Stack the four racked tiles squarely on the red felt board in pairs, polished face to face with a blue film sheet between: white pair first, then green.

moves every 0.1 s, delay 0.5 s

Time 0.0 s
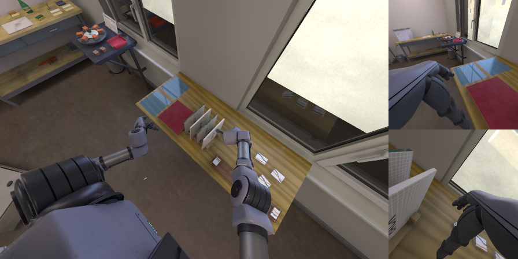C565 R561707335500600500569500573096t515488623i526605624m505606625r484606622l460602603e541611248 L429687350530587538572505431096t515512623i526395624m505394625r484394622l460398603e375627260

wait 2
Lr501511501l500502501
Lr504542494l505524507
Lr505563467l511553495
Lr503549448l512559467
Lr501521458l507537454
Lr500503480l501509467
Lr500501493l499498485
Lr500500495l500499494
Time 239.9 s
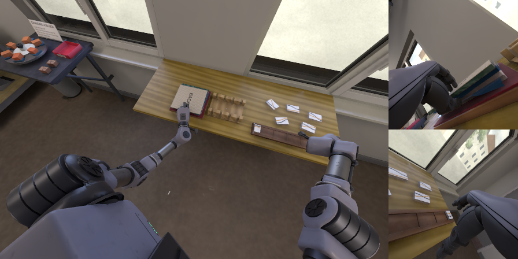C565 R660660306536593499585468541096t515488623i526605624m505606625r484606622l460602603e577588235 L483683378493561579495579438027t515474624i522431624m505432625r488459560l473462556e430650270

L498492496499500500500
L498490499
L500491503
L502494508
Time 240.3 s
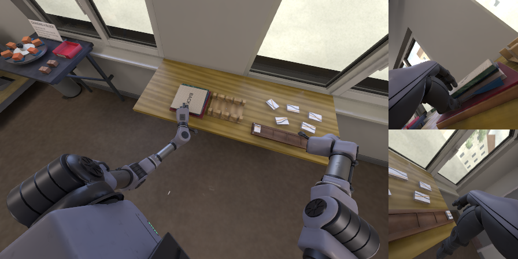C565 R660660306536593499585468541096t515488623i526605624m505606625r484606622l460602603e577588235 L482683376493564576495576436028t515475625i522432625m505432625r489460565l473462559e429651267

L504496512
L504499514
L504499514t500498499
L504499513t500497499
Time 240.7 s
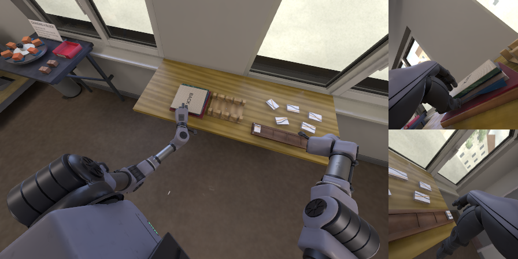C565 R659660306536593499585468541096t515488623i526605624m505606625r484606622l460602603e577588235 L481680374493566575495575434028t515475625i522432625m505432625r489460566l473462559e427651265

L503500509
L502499505t501496500
Lt501496500
L499498498t501495500
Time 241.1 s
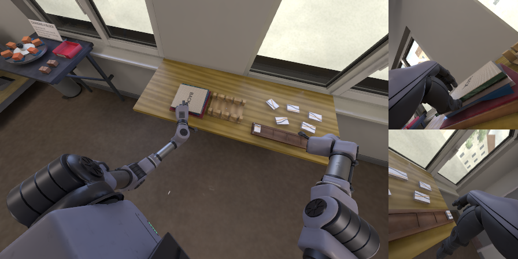C565 R659660306536593499585468541096t515488623i526605624m505606625r484606622l460602603e577588235 L482679378493566575495575434029t515477625i522432625m505432625r489460566l473462559e429651268

L498496494t502495499
L497496493
L498498493t500501500
L499499496
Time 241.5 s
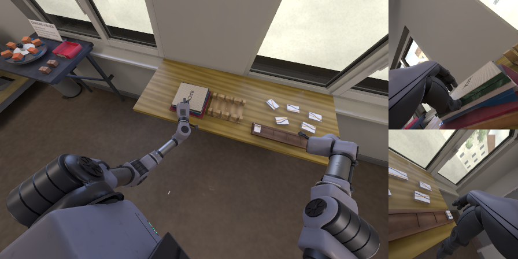C565 R659660306536593499585468541096t515488623i526605624m505606625r484606622l460602603e577588235 L483679381493566575495575434029t514477624i522432625m505432625r489460566l473462559e430650271

hold
hold
Lt500501500
hold
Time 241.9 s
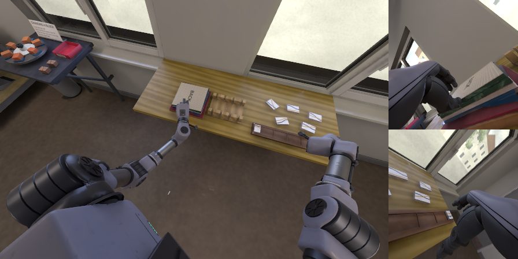C565 R659660306536593499585468541096t515488623i526605624m505606625r484606622l460602603e577588235 L482677380493566575495575434025t516472624i522432625m505432625r489460566l473462559e429650269

L500501499
L499502498
hold
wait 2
L500498497t500501500i500499500m500499500
